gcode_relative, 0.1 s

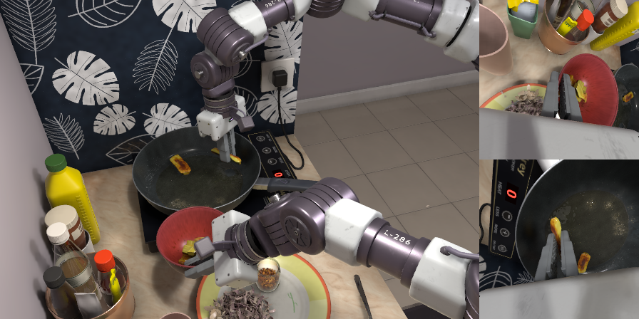R 579 -349 112, -6 10 -99, 78 62 2, 9. L 722 -77 123, 66 -32 -68, -18 -95 27, 6. Camera 749 381 761, -20 -73 -65, -96 27 -1

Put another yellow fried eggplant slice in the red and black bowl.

T1 G91 G1 X9.0 Y17.0 Z11.0 A0.4 B-0.4 C0.3 S8.2
T2 G91 G1 X0.0 Y-0.1 Z0.0 A0.0 B0.0 C0.0 S0.2
